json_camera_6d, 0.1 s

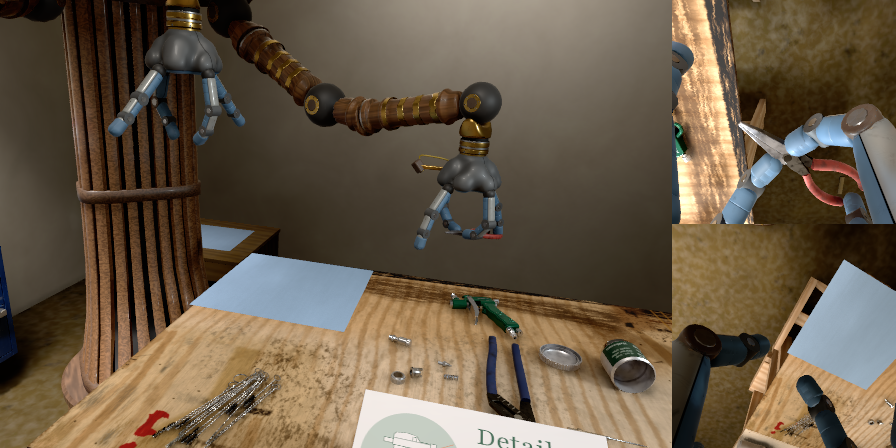R -280 -170 909, -8 95 31, 85 22 -48, 45, tips 0 -33 178, 145 0 159, 0 32 179, -145 0 159. L 272 27 1055, -6 95 30, -51 -29 81, 12, tips 0 15 161, 116 0 177, 0 -16 161, -116 0 176. Camera 1269, 5 -95 -30
{"right": {"position": [-0.280, -0.170, 0.909], "rotation": [0.526, -0.221, 0.821, 0.847, 0.225, -0.481], "gripper": 0.045, "thumb": [0.000, -0.033, 0.178], "index": [0.145, 0.000, 0.159], "middle": [0.000, 0.032, 0.179], "ring": [-0.145, 0.000, 0.159]}, "left": {"position": [0.272, 0.027, 1.055], "rotation": [-0.856, 0.104, -0.506, -0.513, -0.285, 0.810], "gripper": 0.012, "thumb": [0.000, 0.015, 0.161], "index": [0.116, 0.000, 0.177], "middle": [0.000, -0.016, 0.161], "ring": [-0.116, 0.000, 0.176]}}

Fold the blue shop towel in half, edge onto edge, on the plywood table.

{"right": {"position": [-0.237, -0.174, 0.924], "rotation": [0.728, -0.169, 0.665, 0.682, 0.279, -0.676], "gripper": 0.045, "thumb": [0.000, -0.033, 0.178], "index": [0.147, 0.000, 0.157], "middle": [0.000, 0.032, 0.179], "ring": [-0.147, 0.000, 0.157]}, "left": {"position": [0.311, 0.013, 1.101], "rotation": [-0.814, 0.136, -0.565, -0.579, -0.273, 0.769], "gripper": 0.000, "thumb": [0.000, 0.004, 0.153], "index": [0.115, 0.000, 0.177], "middle": [0.000, 0.001, 0.147], "ring": [-0.116, 0.000, 0.176]}}
